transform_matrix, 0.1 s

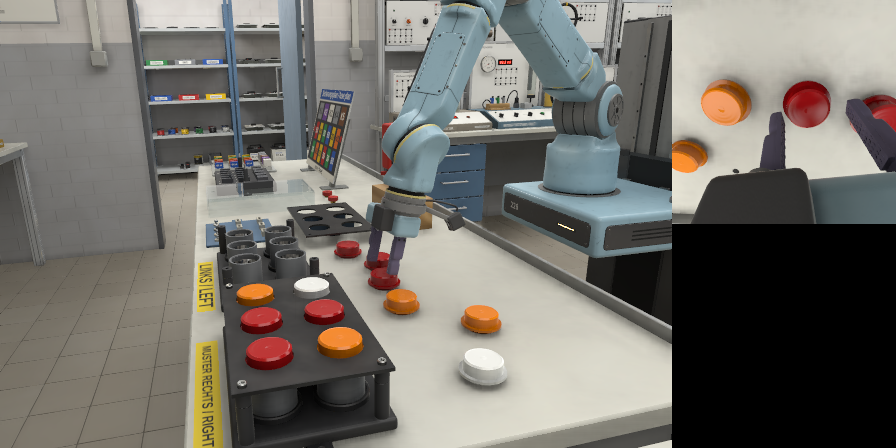R 581 239 44, 20 4 -98, 18 -98 0, 57. Base. Camera 831 952 335, -21 -94 -28, -97 23 -3
matrix: 0.961 0.184 0.205 0.581 0.181 -0.983 0.036 0.239 0.208 0.002 -0.978 0.044; gripper: 0.057
base: 0.000 0.000 0.000

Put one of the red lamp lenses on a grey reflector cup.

matrix: 0.960 0.184 0.209 0.580 0.182 -0.983 0.029 0.239 0.211 0.010 -0.977 0.028
